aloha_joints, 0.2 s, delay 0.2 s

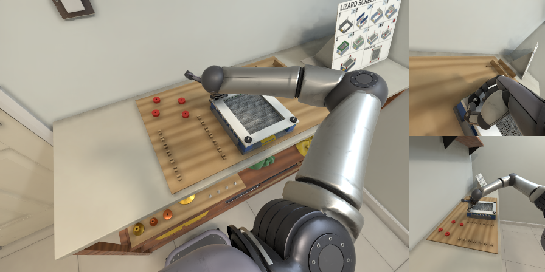R joints 119 62 53 109 -121 -79 122, 534 -292 953, 23 11 -97, 41 -91 0, 9, tips 15 23 91, 15 54 92, 5 36 57, -8 35 50. Torso joints 754. Base. Head -27 56. Camera 115 -35 1416, 51 -25 -83, -45 -89 0
[2.081, 1.079, 0.932, 1.904, -2.107, -1.373, 2.123, 0.12, 0.015, 0.023, 0.091, 0.015, 0.054, 0.092, 0.005, 0.036, 0.057, -0.008, 0.035, 0.050, 0.754, 0.000, 0.000, 0.000, -0.464, 0.970]

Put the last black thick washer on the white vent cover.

[2.081, 1.078, 0.932, 1.904, -2.106, -1.374, 2.123, 0.22, 0.014, 0.017, 0.091, 0.013, 0.060, 0.092, 0.005, 0.036, 0.058, -0.008, 0.035, 0.051, 0.754, 0.000, 0.000, 0.000, -0.463, 0.969]
